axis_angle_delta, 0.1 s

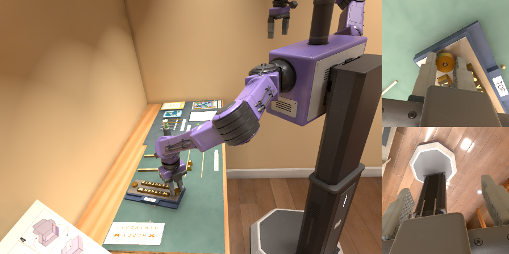R 377 -195 498, 0 0 -100, 0 -100 0, 94. L 210 575 55, 1 0 -100, 5 100 0, 26. Base. Camera -430 838 729, 75 -43 -50, -55 -83 -11

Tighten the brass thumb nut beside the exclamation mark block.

right position: 0.0 0.0 0.0
left position: -0.2 0.0 0.0; rotation: 0.01 0.02 -1.00 34.6; gripper: 0.0
base: 0.0 0.0 0.0
